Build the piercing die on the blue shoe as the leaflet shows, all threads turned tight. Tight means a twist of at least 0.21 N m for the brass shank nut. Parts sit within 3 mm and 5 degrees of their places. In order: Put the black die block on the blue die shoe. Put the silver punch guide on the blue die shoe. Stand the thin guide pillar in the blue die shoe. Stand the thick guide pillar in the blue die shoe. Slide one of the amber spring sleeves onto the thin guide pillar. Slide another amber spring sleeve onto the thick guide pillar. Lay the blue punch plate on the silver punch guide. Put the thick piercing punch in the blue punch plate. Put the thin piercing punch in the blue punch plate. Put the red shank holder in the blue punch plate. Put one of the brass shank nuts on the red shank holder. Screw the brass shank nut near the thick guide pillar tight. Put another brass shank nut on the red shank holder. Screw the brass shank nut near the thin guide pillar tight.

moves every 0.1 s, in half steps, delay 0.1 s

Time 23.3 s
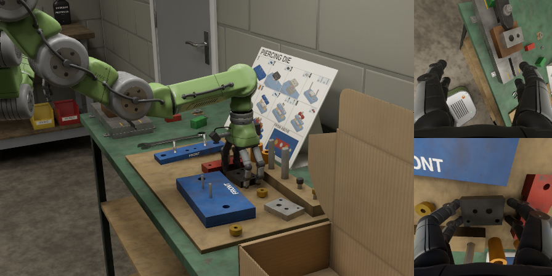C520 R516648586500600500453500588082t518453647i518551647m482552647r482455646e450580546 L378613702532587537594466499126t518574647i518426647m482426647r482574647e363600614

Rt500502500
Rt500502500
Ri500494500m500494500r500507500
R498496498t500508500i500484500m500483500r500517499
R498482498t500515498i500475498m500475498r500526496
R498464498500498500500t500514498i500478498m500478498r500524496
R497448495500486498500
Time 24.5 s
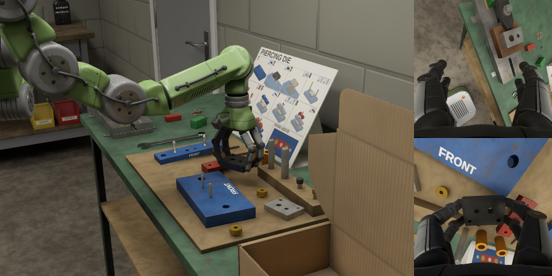C520 R513636582500600500420500560071t518458646i518545647m482545647r482459646e447581543 L378613702532587537594466499126t518574647i518426647m482426647r482574647e362600614

R482482475498426502500
R482482473498426500500
R482482473500428500500
R482482473500428500500
R482482475500428500500e486506487 Le500498500
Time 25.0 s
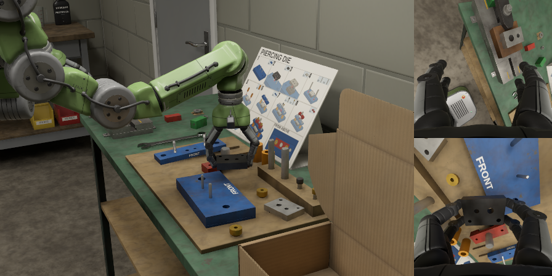C520 R509632575500600500400500495071t518458646i518545647m482545647r482459646e442582539 L378613702532587537594466499126t518574647i518426647m482426647r482574647e363600614

R482484473500428500500
R482484473500426500500
R482484473498426500500
R482486475498428502500
R482490475500428502500
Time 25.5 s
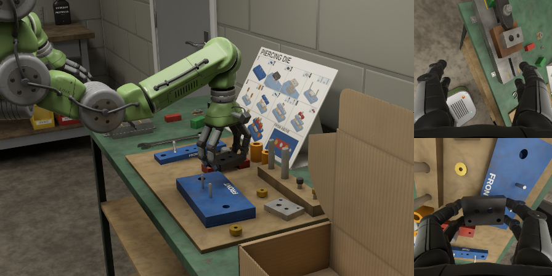C520 R504628568500600500427500432071t518458646i518545647m482545647r482459646e437583534 L378613702532587537594466499126t518574647i518426647m482426647r482574647e363600614

R482492473500426500500
R482494473500426500500
R482494473500428500500
R482494473500428500500
R482494475500430500500
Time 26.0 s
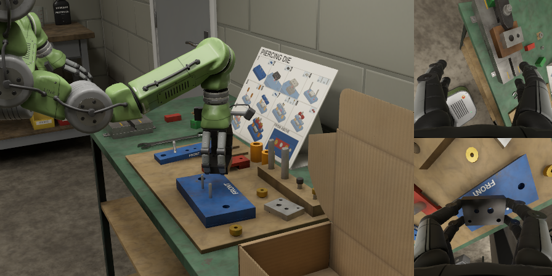C520 R500627561500600500487500401071t518458646i518545647m482545647r482459646e431581530 L378613702532587537594466499126t518574647i518426647m482426647r482574647e363600614

R482496477500434500500
R487504482500450500500
R492512486500468500500
R495510493500484500500
hold
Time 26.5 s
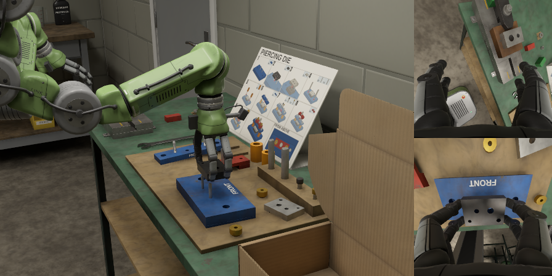C520 R497629556500600500533500406071t518458646i518545647m482545647r482459646e427580527 L378613702532587537594466499126t518574647i518426647m482426647r482574647e363600614

R498498500
hold
R498496498
hold
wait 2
R496500499498502500500
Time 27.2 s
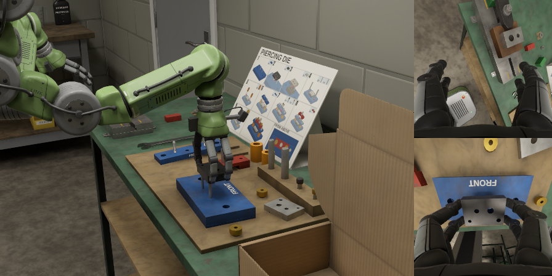C520 R497630556500600500534500406071t518458646i518545647m482545647r482459646e426581527 L378613702532587537594466499126t518574647i518426647m482426647r482574647e363600614

R494506499
R496508499498502498500
R498508500
R498508500
R496508499
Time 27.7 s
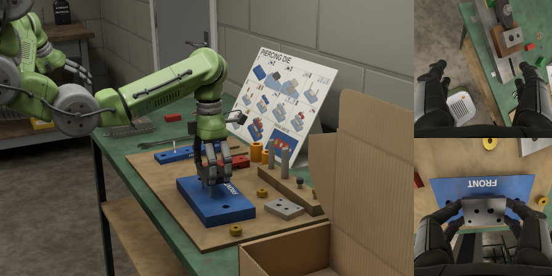C520 R497632556501600499532499405071t518458646i518545647m482545647r482459646e426582527 L378613702532587537594466499126t518574647i518426647m482426647r482574647e363600614

R496510497
hold
R494508497
hold
hold
R494500497
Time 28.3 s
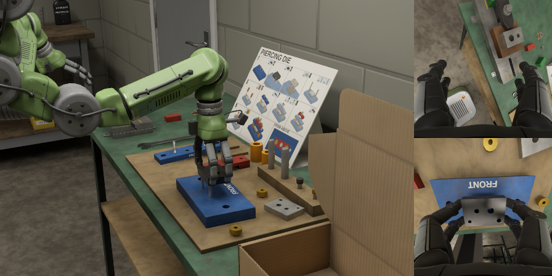C520 R497632556501600499532499405071t518458646i518545647m482545647r482459646e426582527 L378613702532587537594466499126t518574647i518426647m482426647r482574647e363600614

R494494497
R496488497
R499482496
R499482496502498500500
hold
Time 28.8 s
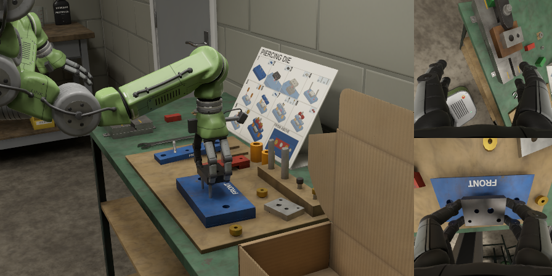C520 R497631556501600499532499405071t518458646i518545647m482545647r482459646e426581527 L379613702532587537594466499126t518574647i518426647m482426647r482574647e363600614

R498494498
hold
R498496498
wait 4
R496500499
R496506501500500498500
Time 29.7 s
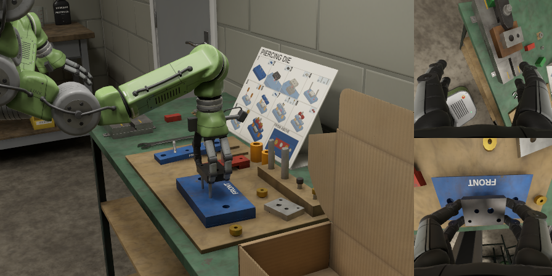C520 R497630556500600500533500406071t518458646i518545647m482545647r482459646e426581527 L378613702532587537594466499126t518574647i518426647m482426647r482574647e363600614

R496508501
R498506500
R498506500
R498508498
hold
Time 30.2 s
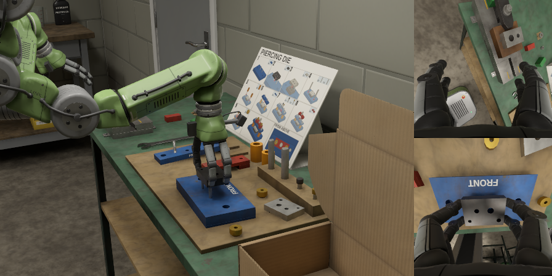C520 R496633556501600500533500406071t518458646i518545647m482545647r482459646e425582526 L378613702532587537594466499126t518574647i518426647m482426647r482574647e363600614

hold
hold
R498506498500502498500
R498518500
R498524500
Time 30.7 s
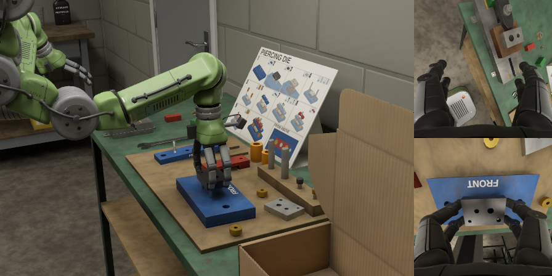C520 R496635556502600500532499405071t518458646i518545647m482545647r482459646e425583526 L378613702532587537594466499126t518574647i518426647m482426647r482574647e363600614

R498524498
R498518498500500500500
R498512498
hold
hold
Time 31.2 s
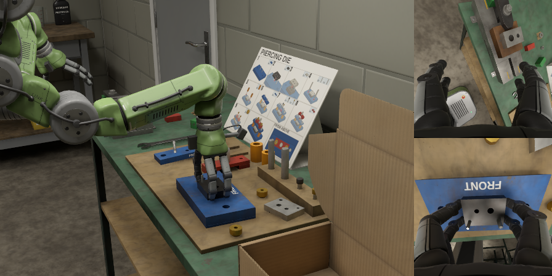C520 R496641556501600500532499405071t518458646i518545647m482545647r482459646e425585526 L378613702532587537594466499126t518574647i518426647m482426647r482574647e363600614

hold
R498500498t500509499i500484498m500484498r500517498
R498498498t500503500i500494500m500494500r500506500
Rt500499500i500501500m500501500r500499500
Rt500499500i500501500m500501500r500499500
R498498500t500498500i500502500m500502500r500499500
R498494500t500498500i500502500m500502500r500498500
R498480498t500494500i500506500m500506500r500493500
R499466496500504500500t500492500i500508500m500507500r500491500
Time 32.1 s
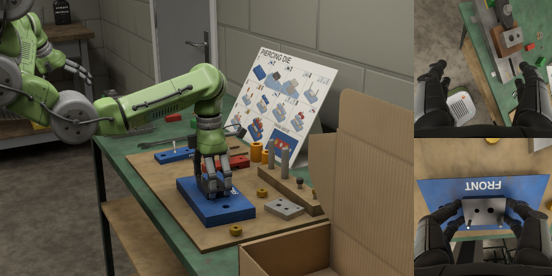C520 R496640556501600500532499405077t518455647i518548647m482548647r482456646e425585526 L378613702532587537594466499126t518574647i518426647m482426647r482574647e363600614

R509462493500526500500i500505500m500505500
R522466490500548500500i500501500m500501500
R531474485502564500500m500499500
R535482484502572500500
R535484484500572500500
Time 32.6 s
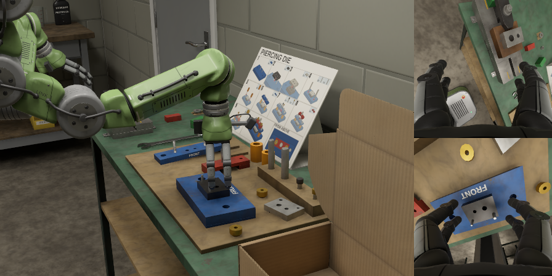C520 R502632554501600500494500400090t518448647i518553647m482553647r482448646e429583527 L378613702532587537594466499126t518574647i518426647m482426647r482574647e363600614

R536484482500572500500
R535488484502572500500
R533494483502574500500
R533502483500574500500
R535506484500574500500
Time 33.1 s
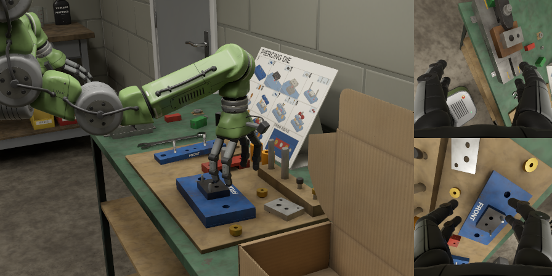C520 R512629550500600500431500428090t518448647i518553647m482553647r482448646e438582528 L378613702532587537594466499126t518574647i518426647m482426647r482574647e363600614

R535510484500572498500
R535514484500572498500
R536514482500574500500
R533514483500574500500
R533514483500574498500
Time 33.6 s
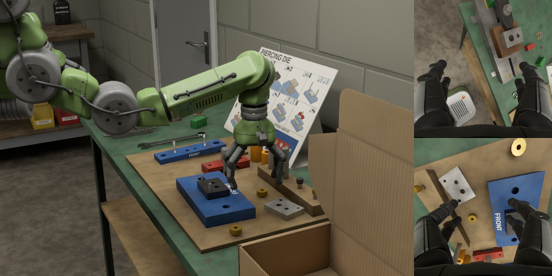C520 R522633546500600500401500489090t518448647i518553647m482553647r482448646e447582528 L378613702532587537594466499126t518574647i518426647m482426647r482574647e363600614

R533514483500574498500
R535516484500574498500
R535516484500572500500
R533516483500570500500
R531518485500566498500
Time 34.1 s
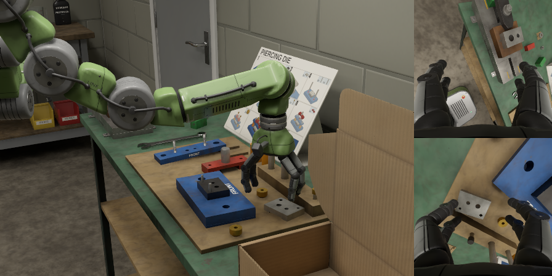C520 R532638541499600500417500555090t518448647i518553647m482553647r482448646e456579527 L378613702532587537594466499126t518574647i518426647m482426647r482574647e363600614

R520524489500550498500
R511524494500530498500
R505516497500514498500
R500508498
hold
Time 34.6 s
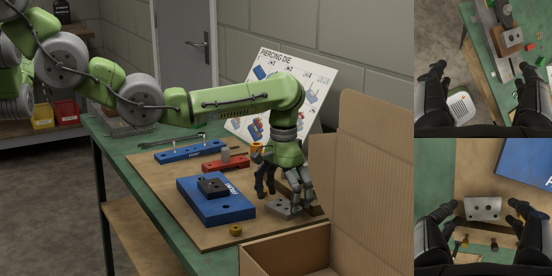C520 R537644540500600500440500580090t518448647i518553647m482553647r482448646e460577527 L378613702532587537594466499126t518574647i518426647m482426647r482574647e363600614

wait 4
R498498500
hold
hold
R498508500t500505500i500496500m500496500r500505500
R498516500
R496516499i500496500m500496500r500505500
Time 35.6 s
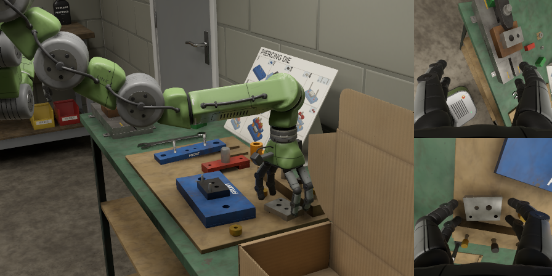C520 R537645540500600500439500579088t518448647i518553647m482552647r482448646e460578527 L378613702532587537594466499126t518574647i518426647m482426647r482574647e363600614

R498512498t500502500i500496500m500496500r500505500
R498512498i500496500m500496500r500505500
R498508498t500502500i500496500m500496500r500505500
Rt500502500i500496500m500495500r500505500
Rt500503500i500495500m500495500r500500501
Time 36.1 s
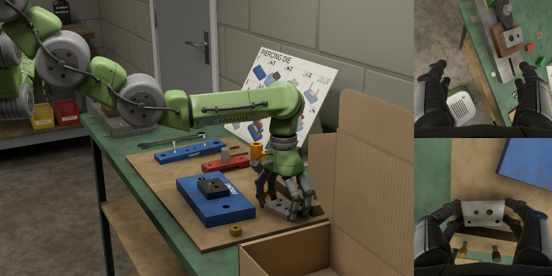C520 R537648540500600500439500579078t518453647i518547647m482546647r482455646e461578527 L378613702532587537594466499126t518574647i518426647m482426647r482574647e363600614

Rt500503500m500501500r500499500
R498500500t500504500i500495500m500501500
Rt500503500m500495500r500505500
R498498500t500509500i500486499m500484499r500515499
R496482499500496500500t500516498i500476496m500474496r500524496
R492464501500488500500t500517498i500474496m500474496r500525496
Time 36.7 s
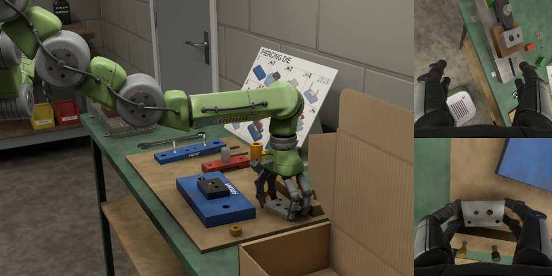C520 R536648540500600500439500579072t518456647i518544647m482544647r482457647e461578527 L378613702532587537594466499126t518574647i518426647m482426647r482574647e363600614

R485450506500466500500r500525496
R472446511500446500500i500476496
R465456514500434500500
R465468516500428500500
R465476514500428500500
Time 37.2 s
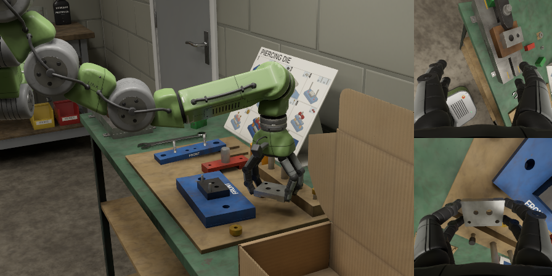C520 R530637542500600500411500546070t518457647i518543647m482543647r482457647e455580527 L378613702532587537594466499126t518574647i518426647m482426647r482574647e363600614

R465480514500428500500
R465480514500428500500
R465480514500428500500
R463480514500428502500
R463482514500428502500
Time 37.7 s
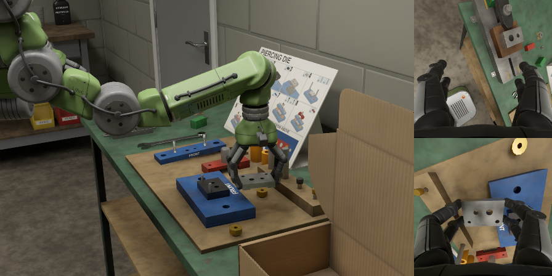C520 R521632546500600500402500479070t518457647i518543647m482543647r482457647e447582528 L378613702532587537594466499126t518574647i518426647m482426647r482574647e363600614

R465482514500428500500
R465484512500428500500
R463486514500428502500
R463486514500428502500
R465490512502428500500
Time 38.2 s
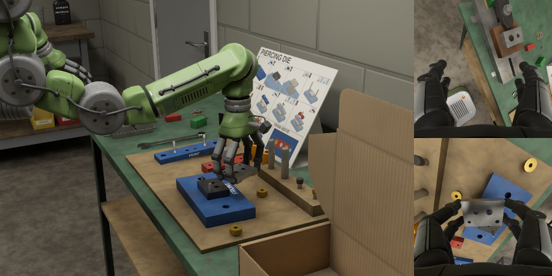C520 R511629550500600499438500422070t518457647i518543647m482543647r482457647e440582528 L378613702532587537594466499126t518574647i518426647m482426647r482574647e363600614

R465492512502428500500
R463494514500428500500
R463494514500430500500
R465494512500432500500
R470496511500436502500
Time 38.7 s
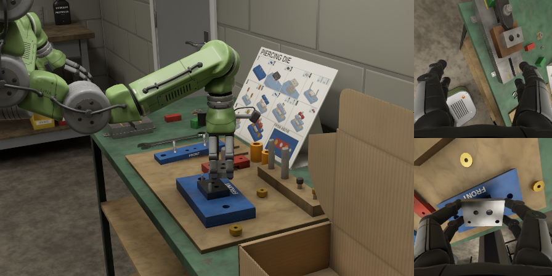C520 R502627554501600500501500400070t518457647i518543647m482543647r482457647e431581528 L378613702532587537594466499126t518574647i518426647m482426647r482574647e363600614

R476506508500450502500
R485512506500468500500
R491510503500486500500
R496504499
hold
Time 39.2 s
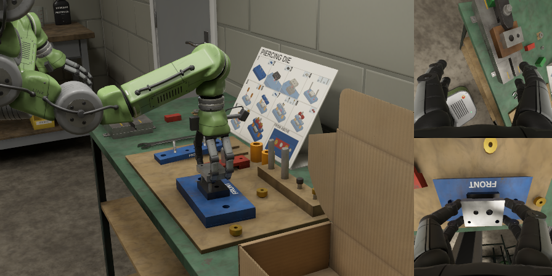C520 R497630556500600499534500406070t518457647i518543647m482543647r482457647e427581527 L378613702532587537594466499126t518574647i518426647m482426647r482574647e363600614

hold
hold
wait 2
R498504498502500500500
R498508498
R498510498
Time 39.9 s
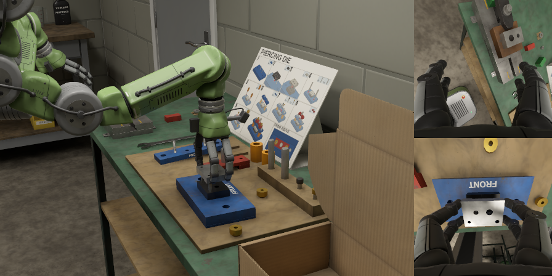C520 R497631556500600500533500406070t518457647i518543647m482543647r482457647e427581527 L378613702532587537594466499126t518574647i518426647m482426647r482574647e363600614

R498508498
R498508498
R498506498
R498502500
R498498500
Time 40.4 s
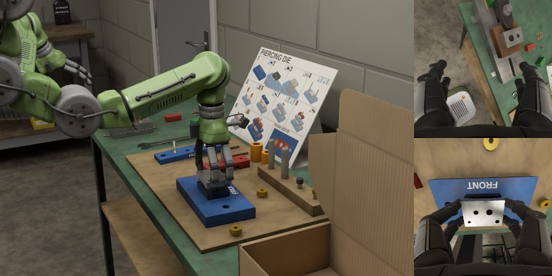C520 R497634556500600500533500406070t518457647i518543647m482543647r482457647e427582527 L378613702532587537594466499126t518574647i518426647m482426647r482574647e363600614

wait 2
R498504498500500498500
R498510498
R496510497
R498506498
hold
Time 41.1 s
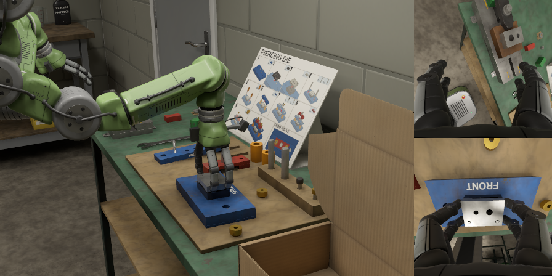C520 R497636556500600500533500406070t518457647i518543647m482543647r482457647e426584527 L378613702532587537594466499126t518574647i518426647m482426647r482574647e363600614

hold
R498500500t500513499i500482498m500481498r500519498
Rt500504500i500494500m500494500r500506500
R498498498t500499500i500501500m500501500r500499500
Rt500499500i500501500m500501500r500499500
Rt500498500i500502500m500502500r500498500
R498496500t500498500i500502500m500502500r500498500
R498486498t500494500i500505500m500505500r500495500
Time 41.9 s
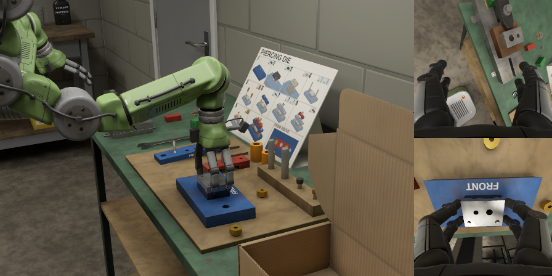C520 R497637556500600500533500406075t518455647i518545647m482546647r482455647e426584527 L378613702532587537594466499126t518574647i518426647m482426647r482574647e363600614

R498476498t500495500
R498474498t500497500
R498478500
R498486500
R498496498
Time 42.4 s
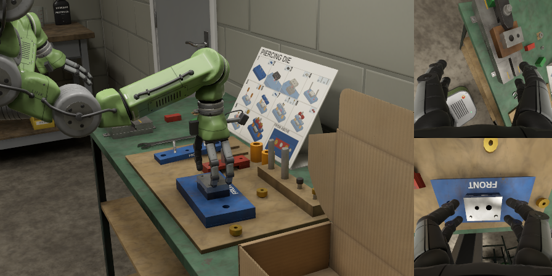C520 R497632556501600500533500406085t518449647i518550647m482550647r482450647e427582527 L378613702532587537594466499126t518574647i518426647m482426647r482574647e363600614

hold
hold
R507488507t500505500i500497500m500498500r500503500
R517476517500504500500t500510500i500492500m500492500r500508500
R535472534500508500500t500513500i500488500m500488500r500512500
